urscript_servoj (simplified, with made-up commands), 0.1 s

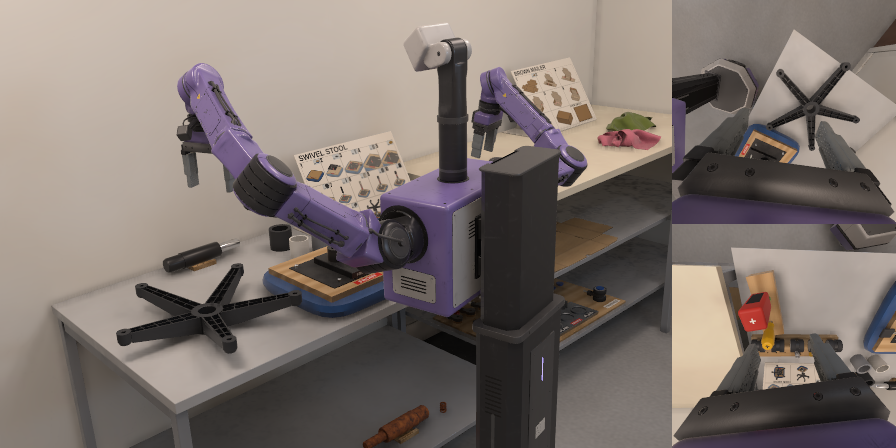R joints 122 106 94 96 21 155 101, 326 -619 990, 18 1 -98, -3 100 0, 71. L joints 159 52 49 87 4 -144 4, 440 344 1134, 0 0 -100, 98 17 0, 94. Torso joints 614. Base. Camera -793 1377 1600, 61 -71 -34, -77 -63 -6
right: servoj([2.1350, 1.8467, 1.6362, 1.6712, 0.3620, 2.7002, 1.7681])
right: rq_move(64)
left: servoj([2.7820, 0.9128, 0.8614, 1.5213, 0.0634, -2.5183, 0.0732])
left: rq_move(0)
set_torso([0.614])
set_base([0.000, 0.000, 0.0000])

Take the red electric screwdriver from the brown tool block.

right: servoj([2.1872, 1.9085, 1.5586, 1.5974, 0.3666, 2.5910, 1.7673])
left: servoj([2.7812, 0.9131, 0.8617, 1.5212, 0.0623, -2.5180, 0.0725])
set_base([0.000, 0.000, 0.0001])
